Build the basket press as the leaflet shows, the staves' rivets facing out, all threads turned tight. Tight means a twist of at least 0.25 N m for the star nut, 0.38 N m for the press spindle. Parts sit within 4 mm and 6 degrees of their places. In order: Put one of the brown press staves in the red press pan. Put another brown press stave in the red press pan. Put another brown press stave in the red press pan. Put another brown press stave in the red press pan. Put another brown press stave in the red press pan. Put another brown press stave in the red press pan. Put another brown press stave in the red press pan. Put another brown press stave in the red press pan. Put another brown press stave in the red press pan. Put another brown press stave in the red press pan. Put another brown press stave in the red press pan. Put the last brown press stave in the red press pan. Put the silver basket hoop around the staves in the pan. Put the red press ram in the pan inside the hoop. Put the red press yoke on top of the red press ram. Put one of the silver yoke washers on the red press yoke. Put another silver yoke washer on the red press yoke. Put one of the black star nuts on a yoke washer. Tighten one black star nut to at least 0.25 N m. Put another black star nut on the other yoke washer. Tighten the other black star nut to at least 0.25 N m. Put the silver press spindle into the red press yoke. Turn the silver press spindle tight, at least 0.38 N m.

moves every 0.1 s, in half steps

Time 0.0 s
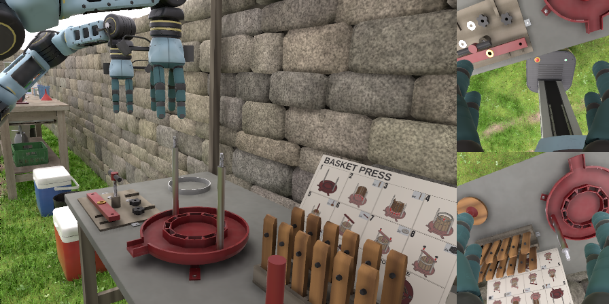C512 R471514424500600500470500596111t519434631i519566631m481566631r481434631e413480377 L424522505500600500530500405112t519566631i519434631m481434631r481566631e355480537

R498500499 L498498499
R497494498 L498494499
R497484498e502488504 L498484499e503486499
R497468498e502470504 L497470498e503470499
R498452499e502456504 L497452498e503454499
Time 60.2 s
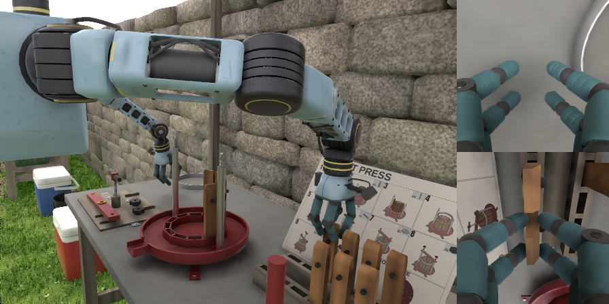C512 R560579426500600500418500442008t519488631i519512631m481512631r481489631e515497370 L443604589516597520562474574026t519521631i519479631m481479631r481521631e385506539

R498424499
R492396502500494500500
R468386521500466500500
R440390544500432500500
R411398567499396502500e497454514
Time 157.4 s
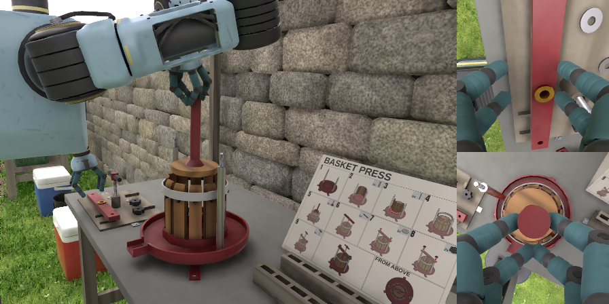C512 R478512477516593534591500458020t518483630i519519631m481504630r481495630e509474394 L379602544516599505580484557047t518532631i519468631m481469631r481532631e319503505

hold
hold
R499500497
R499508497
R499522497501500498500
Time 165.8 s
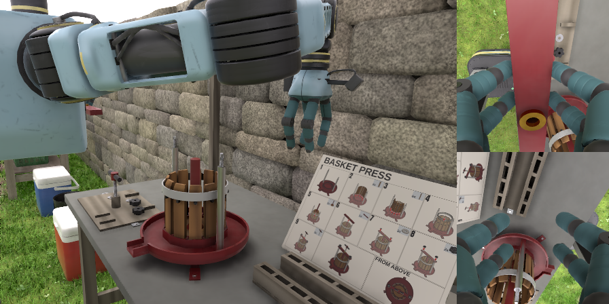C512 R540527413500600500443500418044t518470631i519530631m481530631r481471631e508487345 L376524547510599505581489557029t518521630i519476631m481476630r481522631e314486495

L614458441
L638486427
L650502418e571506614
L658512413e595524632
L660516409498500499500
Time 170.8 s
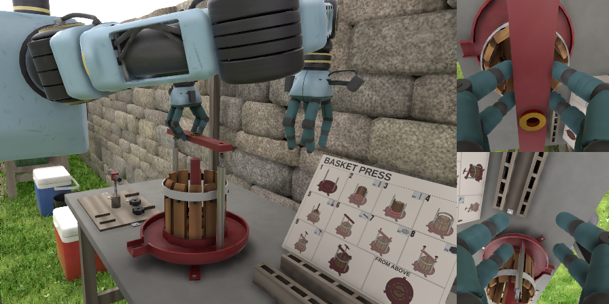C512 R540527413500600500443500418044t518470631i519530631m481530631r481471631e507486344 L474538490509600504582491556029t518522630i519476630m481477630r481522631e409498533

L497482498
hold
hold
hold
L497500501
L497508501500498500500
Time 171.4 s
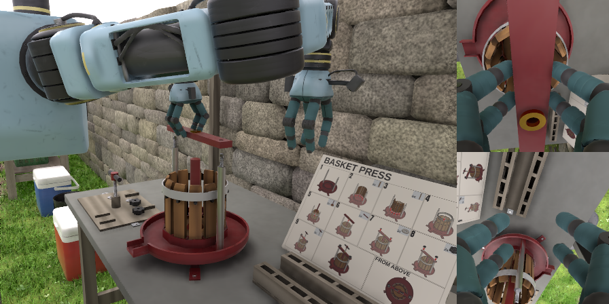C512 R540527413500600500443500418044t518470631i519530631m481530631r481471631e507486344 L474536490508600504582491556029t518522630i519476630m481477630r481522631e409497532

L496516500
L496520500
L496520500
L496520500
L497516498
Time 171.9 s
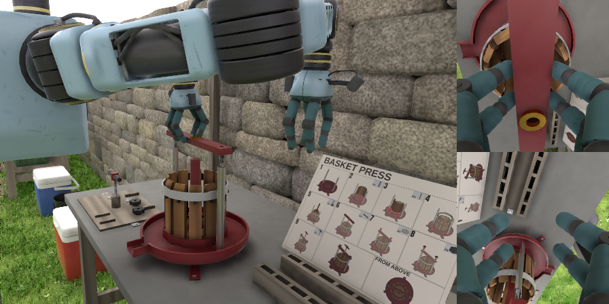C512 R540527413500600500443500418044t518470631i519530631m481530631r481471631e507486344 L474541490508600504582491557029t518522630i519476630m481477630r481522631e409499532

L498512499
hold
hold
hold
hold
L496502500
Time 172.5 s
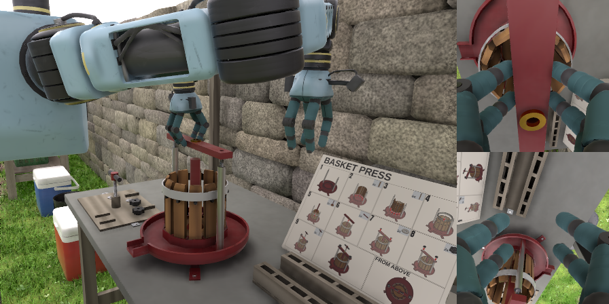C512 R540527413500600500443500418044t518470631i519530631m481530631r481471631e507486344 L474543490508600504582491557029t518522630i519476630m481477630r481522631e409500532

L496508500
L496520500
L496526500
L496526500
L497522501500500500500t500480493i500536482m500536482r500466482
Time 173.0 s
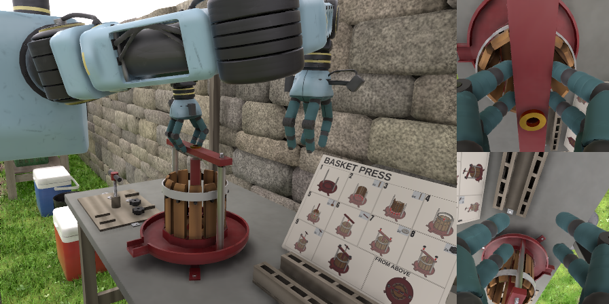C512 R540527413500600500443500418044t518470631i519530631m481530631r481471631e507486344 L474547490508600504582491557029t518522630i519476630m481477630r481522631e408501532

L498512499t500493498i500513496m500513496r500487496
Lt500501500i500499500m500499500r500501500
Lt500503500i500497500m500497500r500503500
Lt500505500i500496500m500496500r500505500
Lt500508500i500493500m500493500r500509500
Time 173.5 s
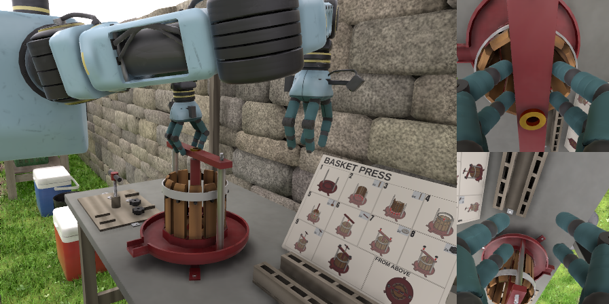C512 R540527413500600500443500418044t518470631i519530631m481530631r481471631e507486344 L474549489508600504582491557038t518527630i519472631m481472631r481526631e408502532

Li500495500m500495500r500507500
hold
L497496501t501501501
L496480500
L496462500
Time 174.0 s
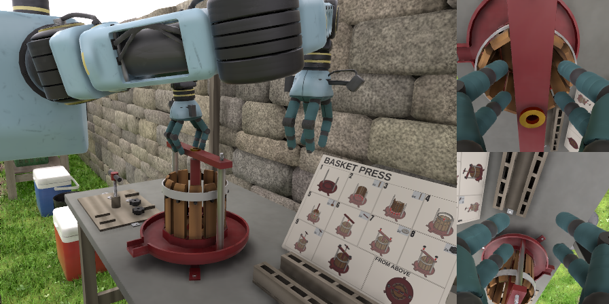C512 R540527413500600500443500418044t518470631i519530631m481530631r481471631e507486344 L474547490508600504582491557047t519532631i519468631m481468631r481532631e408502532

L496446500
L497444501
L497458501
hold
hold
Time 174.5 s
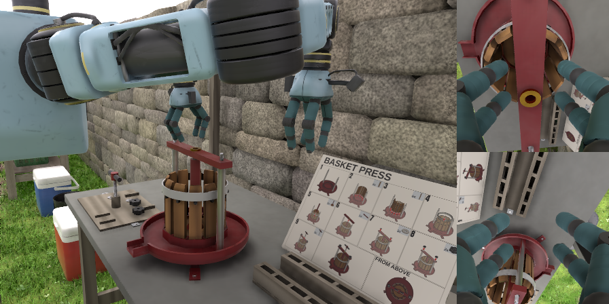C512 R540527413500600500443500418044t518470631i519530631m481530631r481471631e507486344 L474539490508600504582491557047t519532631i519468631m481468631r481532631e409498532

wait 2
Lt500501500
Lt500505501i500495502m500495502r500505502
Lt500516502i500484503m500484503r500516503
Lt500524501i500473501m500473501r500526501
Lt500527499i500472499m500472499r500528499
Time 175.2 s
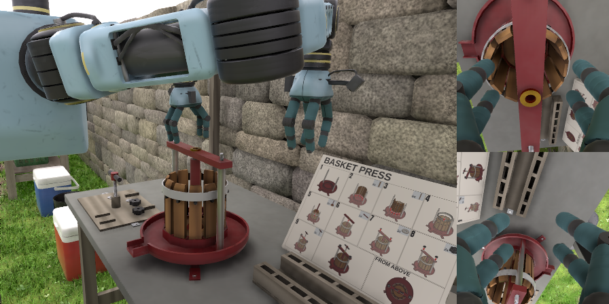C512 R540527413500600500443500418044t518470631i519530631m481530631r481471631e507486344 L474539490508600504582491557086t519551633i519449634m481450634r481551634e409498532

Lt500519497i500480497m500479497r500520497
Lt500510498i500489498m500489498
hold
hold
L483500513t500494500i500506500m500506500r500494500
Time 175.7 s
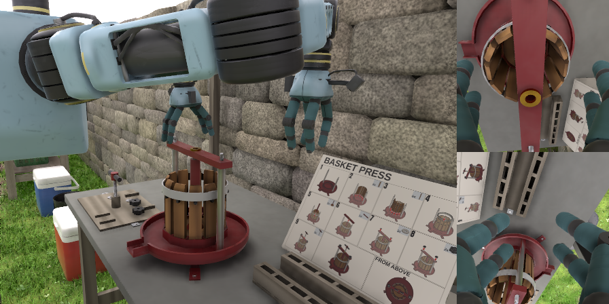C512 R540527413500600500443500418044t518470631i519530631m481530631r481471631e507486344 L474539490508600504582491557112t519566631i519434631m481434631r481565631e409498532

L464502530t500488500i500512500m500512500r500488500
L436504556498500499500t500488500i500511500r500488500
L413506577496502500500t500489500i500510500m500510500r500489500
L396508593496502500500t500489500i500510500m500510500r500489500
L389510598495502501500t500489494i500511498m500511498r500489495
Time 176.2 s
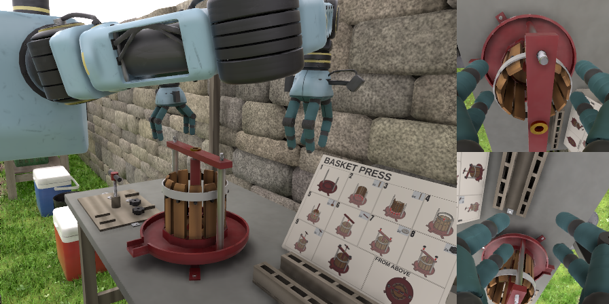C512 R540527413500600500443500418044t518470631i519530631m481530631r481471631e507486344 L460540503509600502582492556080t519547631i519451632m481451632r481548631e392499538

L388510600495502501500t500489488i500510493m500510493r500489490
L387510597t500484483i500512487m500512487r500483483
L387508594497502501500t500486486i500516483m500516483r500485485
L381508591496502502500t501491491i500514486m500514486r500489488
L378506585495502501500i500509490m500509490r500496495
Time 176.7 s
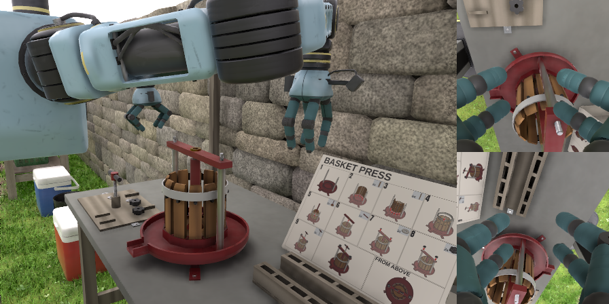C512 R540527413500600500443500418044t518470631i519530631m481530631r481471631e507486344 L437542523508600498583494555040t519527612i519471614m481471614r481528613e360497537

L375506578495502501500i500503496m500503496r500498497
L372502572t500498499i500502499m500502499r500498499
L370502566497502501500t500494497i500509497m500509497r500491496
L372506563497502501500t500498499i500504499m500504499r500497499e401476423
L378516561496502502500t500502501i500498500m500498500r500502500e423478429
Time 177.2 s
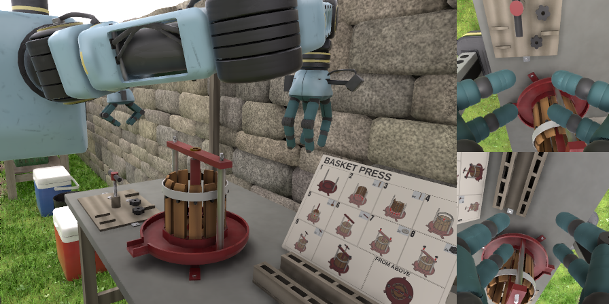C512 R540527413500600500443500418044t518470631i519530631m481530631r481471631e508486345 L411543538508600495584496554029t519523610i519478610m481478610r481522610e334490524

L391532562495502501500i500495500m500496500e441488441
L404550563
L424572565497502501500t500501500
L440590565497502501500m500499500
L453608566
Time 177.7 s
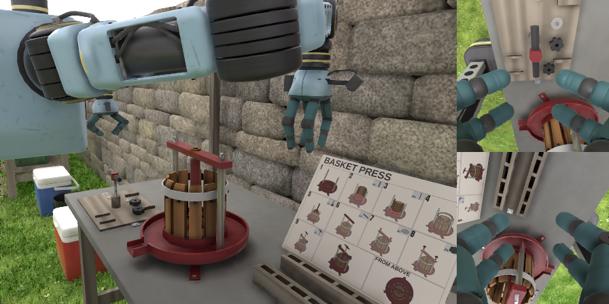C512 R540527413500600500443500418044t518470631i519530631m481530631r481471631e508486345 L395556551508599491585498553036t519526611i519474611m481474611r481526611e326488515

L464618563499502502500
L474628554499502502500
L480632546499502502500
L489638535
L494640527500500500500
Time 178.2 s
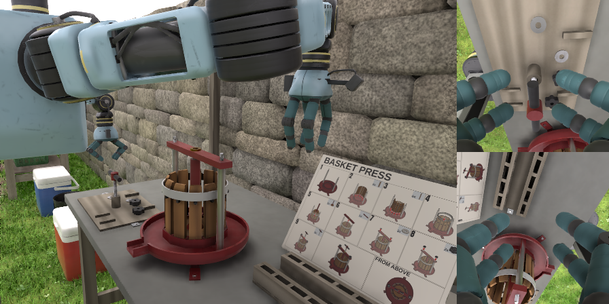C512 R540527413500600500443500418044t518470631i519530631m481530631r481471631e508486345 L390583562507599488585500552037t519527611i519474610m481474611r481526611e333492523

L502642517500500500500
L505636512
L508614507
L507584504502502501500
L504550500
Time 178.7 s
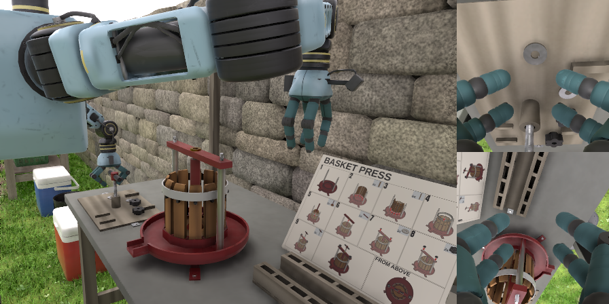C512 R540527413500600500443500418044t518470631i519530631m481530631r481471631e508486345 L391606564507599487586501552037t519527611i519474610m481474611r481526611e345500531

hold
hold
hold
hold
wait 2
L502498497
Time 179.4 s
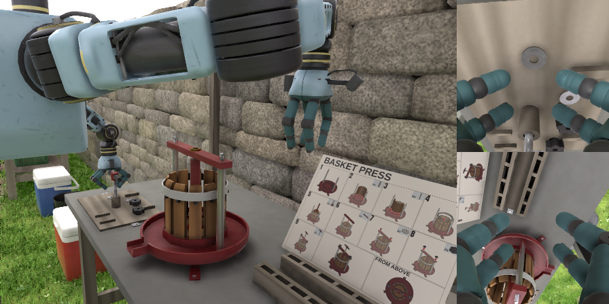C512 R540527413500600500443500418044t518470631i519530631m481530631r481471631e508486345 L391608564507599488586500551037t519527611i519474610m481474611r481526611e347502532

hold
L502498497
hold
hold
L501508498
L502520497
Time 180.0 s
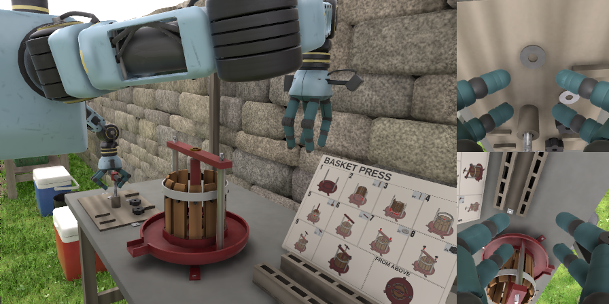C512 R540527413500600500443500418044t518470631i519530631m481530631r481471631e508486345 L391609564507599488586501551037t519527611i519474610m481474611r481526611e347502532

L501536494
L502546492
L502546492
L503540495501500498500
L502528497
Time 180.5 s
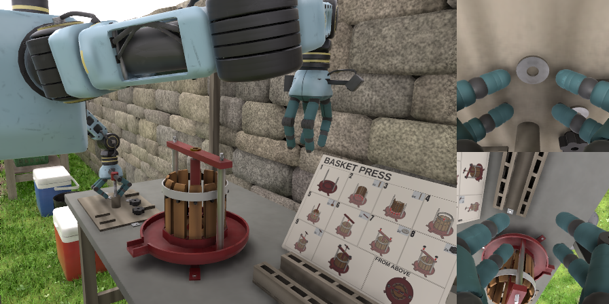C512 R540527413500600500443500418044t518470631i519530631m481530631r481471631e508486345 L392618563507599488586500551037t519527611i519474610m481474611r481526611e351506533

L500520496t500497498i500504498m500503498r500497498
hold
Lt500496499i500504499m500504499
Lt500495500i500505500m500505499r500496499
L498504499m500505500r500495500
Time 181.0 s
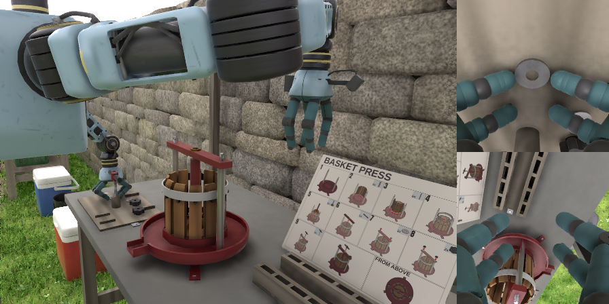C512 R540527413500600500443500418044t518470631i519530631m481530631r481471631e508486345 L392619563507599489586500551026t519521608i519479608m481479609r481522609e352507533

Lt500496501i500504501m500505500r500495500
Lt500496501i500504501m500505500r500495500
Lt500496501i500504501m500505500r500495500
Lt500496500i500499500m500505500r500495500
Lt500495500i500499500m500505500r500495500
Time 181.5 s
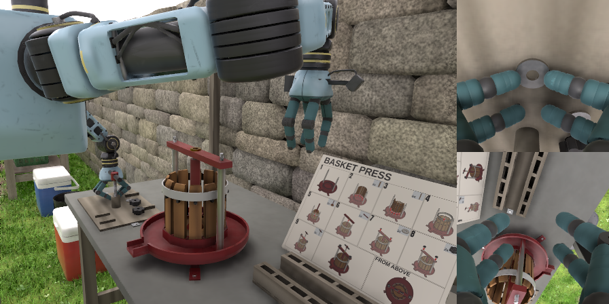C512 R540527413500600500443500418044t518470631i519530631m481530631r481471631e508486345 L392619563507599489586500551018t519516609i519482609m481486609r481515609e352507533

Lt499500500m500505500r500495500
Lm500505500r500495500
Lm500505500r500495500
Lt500501501i500499501m500505500r500495500
Lm500505500r500495500
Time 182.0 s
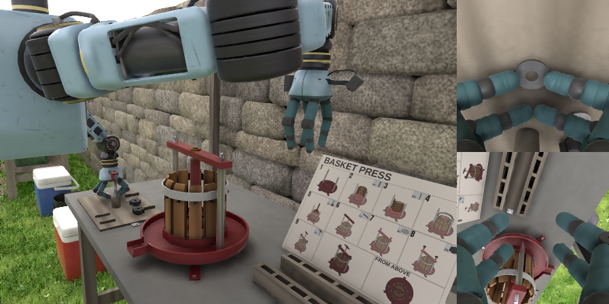C512 R540527413500600500443500418044t518470631i519530631m481530631r481471631e508486345 L392619563507599489586500551019t518516608i519482608m481493609r481508609e352507533

Li500499501m500500499r500499500
Lt500495498i500507497m500506495r500494495
Lt500491494i500514491m500513488r500487488
Lt500487491i500519486m500516485r500484484
Lr500485486
Lm500514487
L497498498r500486487
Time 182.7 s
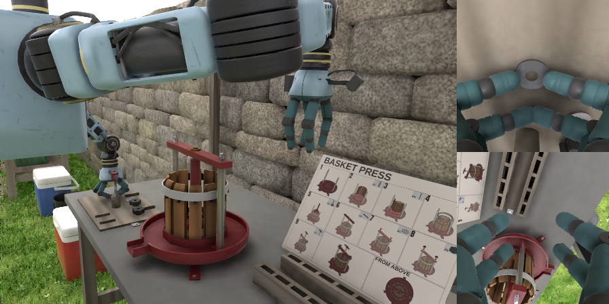C512 R540527413500600500443500418044t518470631i519530631m481530631r481471631e508486345 L392619563507599489586500551018t518516608i519482608m481495607r481505607e352507533

L497494498
L498484499
L499472502t500490494i500515490m500511491r500489491
L497448505t500494497i500512493m500507495r500493495
L499422511t500495497i500510494m500506496r500494496
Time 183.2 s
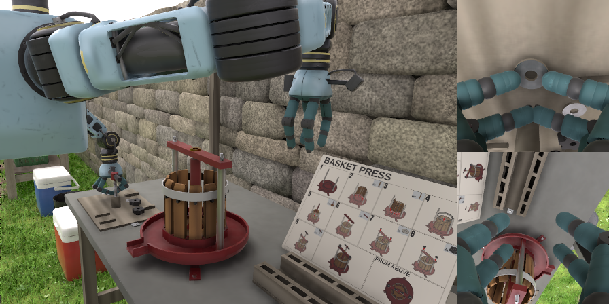C512 R540527413500600500443500418044t518470631i519530631m481530631r481471631e508486345 L392614564507599488586500552016t518515608i519482608m481495607r481506608e350505533

L505390524
L514366531500498500500t500494496i500511493m500508494r500492494
L529356526t500493495i500513491m500510492r500490492
L542356508t500492494i500515489m500511490r500489490
L560368475t500490493i500516488m500513489r500487488
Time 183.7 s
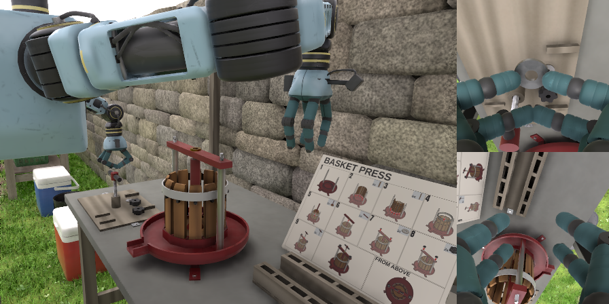C512 R540527413500600500443500418044t518470631i519530631m481530631r481471631e508486345 L397587568508599489585499552016t519515608i519482608m481495607r481506607e343497530

L574382443t500489492i500518486m500514487r500486487
L588394414497498501500i500518485r500485486
L597404394t500488492i500519485m500515487
L602410381
L603414375500498500500
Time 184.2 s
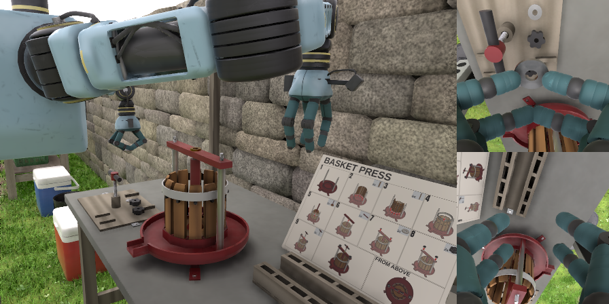C512 R540527413500600500443500418044t518470631i519530631m481530631r481471631e508486345 L415567550507599489585500553016t519515608i519482608m481496607r481505607e341494529

L604420370
L603426368498498499500
L601434364e580510541
L601438359498498499500e598506542
L602442358e620502540
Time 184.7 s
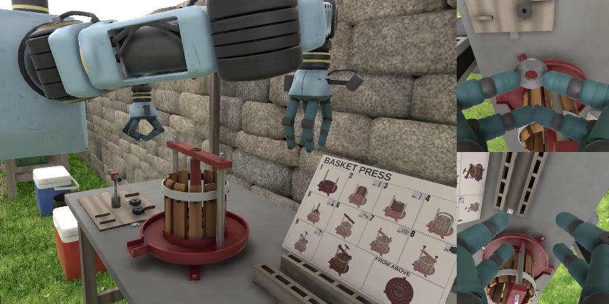C512 R540527413500600500443500418044t518470631i519530631m481530631r481471631e508486345 L436552523508599489584500554016t519515608i519482608m481496607r481505607e354496535

L601446355e636500536
L603450356498498499500e654496525
L606456358e666492512
L611462361
L618470362498498499500
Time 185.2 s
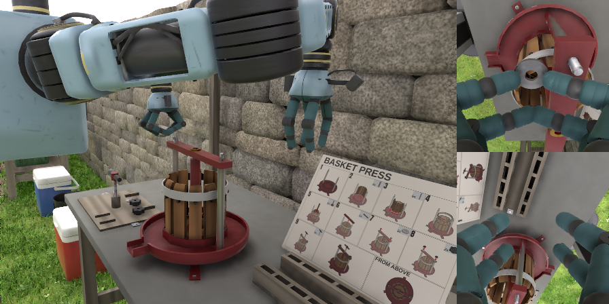C512 R540527413500600500443500418044t518470631i519530631m481530631r481471631e508486345 L458543495507599489583500555016t519515608i519482608m481496607r481505607e384496539

L623476365
L626482367498498499500
L628486368
L628488368
L627488370499498497500
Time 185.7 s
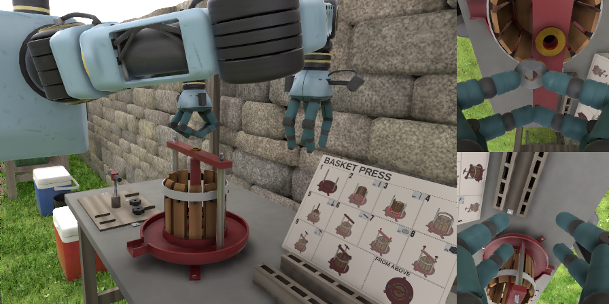C512 R540527413500600500443500418044t518470631i519530631m481530631r481471631e508486344 L484540468506599489583501556016t519515608i519482608m481496607r481505607e419494526

L621488376
L599490395
L572492421498498496500
L542498455
L519504479
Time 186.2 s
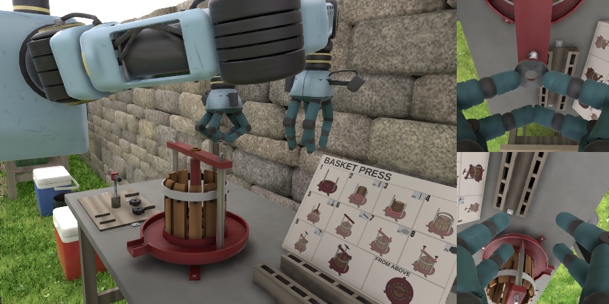C512 R540527412500600500443500418044t518470631i519530631m481530631r481471631e508486345 L501539451507599489582501557016t519515608i519482608m481496607r481505607e437492506

hold
Lt500491494i501516488m500512490r500488490
Lt500494496i501512492m500508494r500492494
Lt500495498i501510494m500506496r500493496
Lr500493495
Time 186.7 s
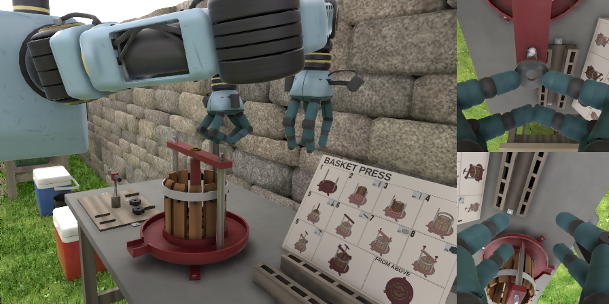C512 R540527413500600500443500418044t518470631i519530631m481530631r481471631e507486344 L502539450508599488582500557016t519515609i519483608m481495608r481506608e438492505

Lt500495497i501510494m500507495
hold
hold
L494500503
hold
hold
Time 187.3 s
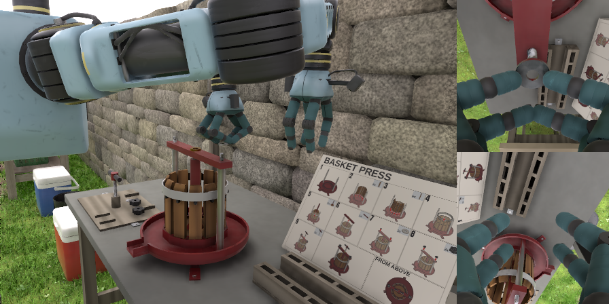C512 R540527413500600500443500418044t518470631i519530631m481530631r481471631e508486344 L501539451508599488582500557016t519516609i519483608m481495608r481506608e438492506

L495498501
hold
hold
L497506501503500499500
L497514501505500499500
L496520500506500497500
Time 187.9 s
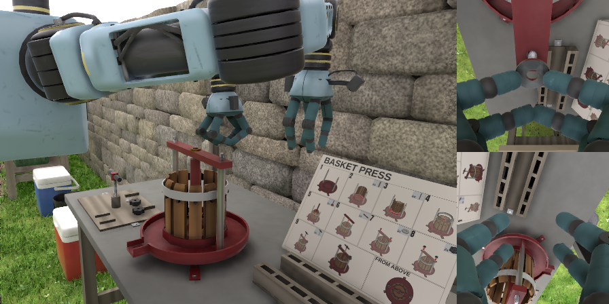C512 R540527413500600500443500418044t518470631i519530631m481530631r481471631e508486344 L501541451508599490582499557016t519516609i519483608m481495608r481506608e438492506

L497520498506500497500
L497518498
L497512501503500499500
L497508501
hold
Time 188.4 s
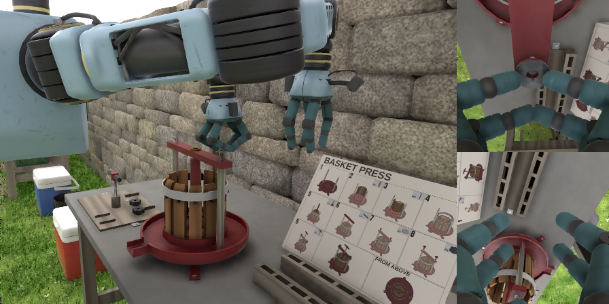C512 R540527413500600500443500418044t518470631i519530631m481530631r481471631e508486344 L501544451509599493582497557016t519516609i519483608m481495608r481506608e438493505

hold
hold
L497504501t500494495i501509494
L497508501
L497516501
L497522501
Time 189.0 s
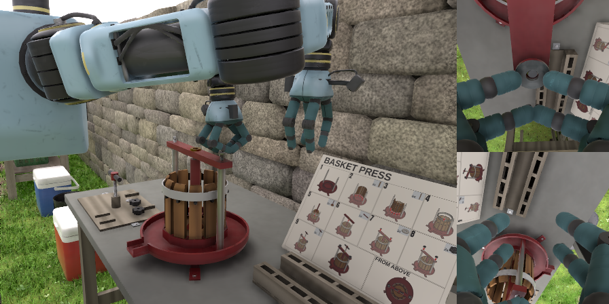C512 R540527413500600500443500418044t518470631i519530631m481530631r481471631e508486344 L501545451509599493582497557016t519516609i519483608m481495608r481506608e438494505

L496522500
L497516501
L497510501
hold
Lt500494496i501509494
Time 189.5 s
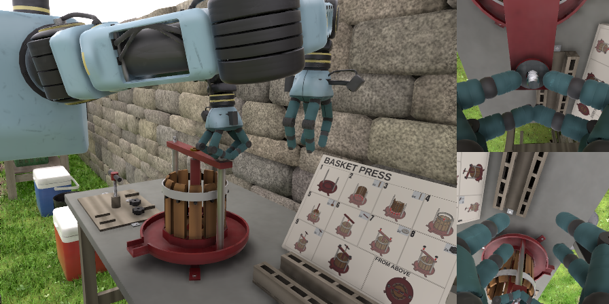C512 R540527413500600500443500418044t518470631i519530631m481530631r481471631e508486344 L501549451509599493582497557016t519516609i519483608m481495608r481506608e438496505

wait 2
Lt500497498i501505497m500504497r500496497
Lt500500499i500501500m500501500r500501500
Lt500502500i500498500m500498500r500502500
Lt500505500i500495500m500496500r500504500
Lt500509502i500491502m500484500r500515500
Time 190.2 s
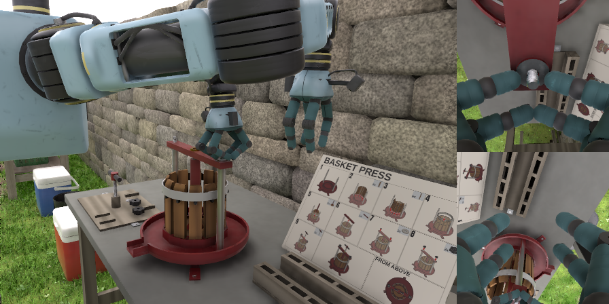C512 R540527413500600500443500418044t518470631i519530631m481530631r481471631e508486344 L501549451509599493582497557020t519518608i519482608m481493609r481509609e438496505

Lt500509503i500491504m500481502r500517502
Lt500505502i500495502r500514502
hold
Lt500501500
Lr500502500
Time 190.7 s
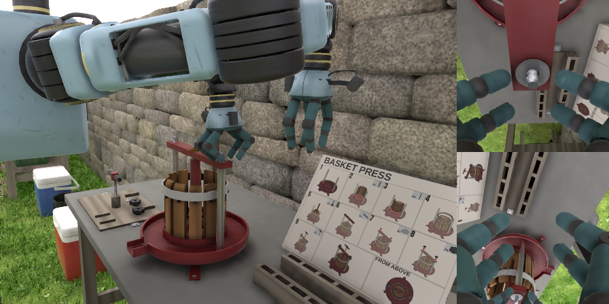C512 R540527413500600500443500418044t518470631i519530631m481530631r481471631e508486344 L501549451509599493582497557036t519526611i519474611m481475610r481525611e438496505

L496490500
L496472500
L492452509498502499500m500499500
L484434523498506499500
L466438556497514498500
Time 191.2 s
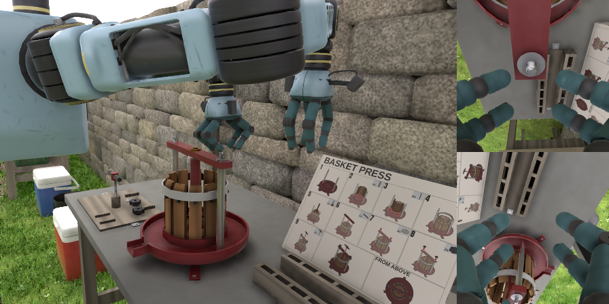C512 R540527412500600500443500418044t518470631i519530631m481530631r481471631e508486344 L500541453509599492583497556036t519527611i519474611m481474610r481526611e437493507

L442460598495524497500
L422482633492532498500
L410498654492538498500
L404504660491540500500
L403506659491540500500
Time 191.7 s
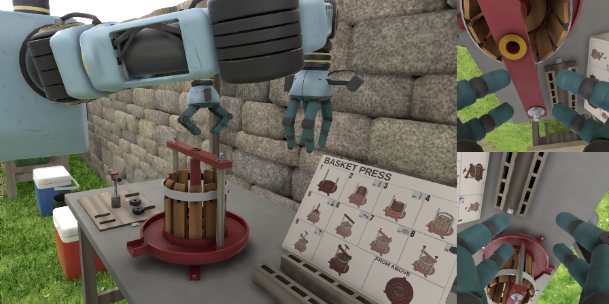C512 R540527413500600500443500418044t518470631i519530631m481530631r481471631e508486344 L485538480509598484593497535036t519527611i519474611m481474610r481526611e418494527

L404508657491540500500
L405510658491540500500
L406518653493540501500
L403532645492540502500
L401552633492538502500e399512516
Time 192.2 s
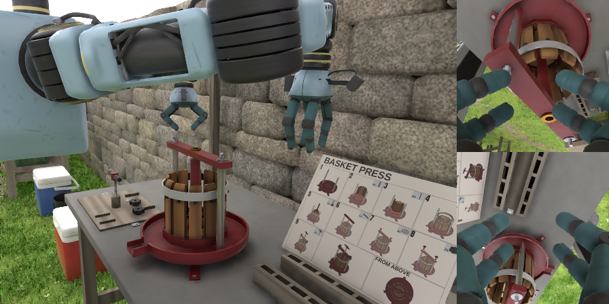C512 R540527413500600500443500418044t518470631i519530631m481530631r481471631e507486344 L467542511504597476600498508036t519527611i519474611m481474610r481526611e392498538

L399574620492536502500
L397594605492536502500
L395610595494534503500
L395618587495534501500
L395622583495534501500
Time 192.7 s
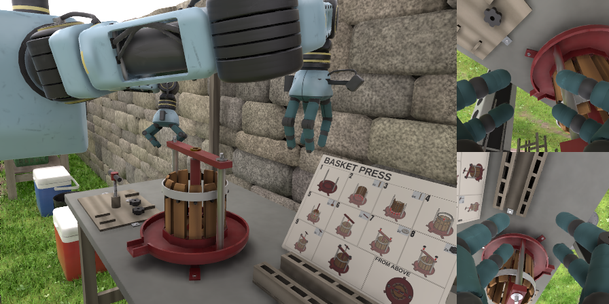C512 R540527413500600500443500418044t518470631i519530631m481530631r481471631e507486344 L447562532496595470599499484036t519527611i519474611m481474610r481526611e374502539

L394624580495534501500
L394626578494532503500
L395624576495532504500
L393626575495532504500
L394624573495534504500
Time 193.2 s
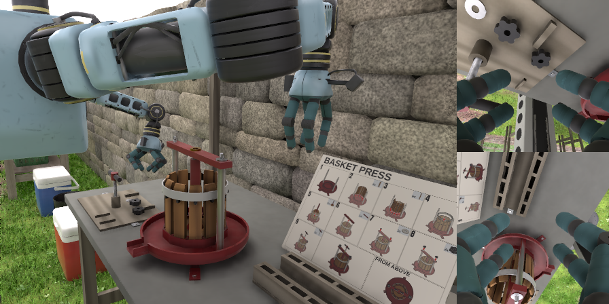C512 R540527413500600500443500418044t518470631i519530631m481530631r481471631e507486344 L425588548487593466592499462036t519527611i519474611m481474610r481526611e367508538

L393624570495534504500
L405608561496530502500
L427586548499524502500
L452556532501516503500
L474530517502508501500
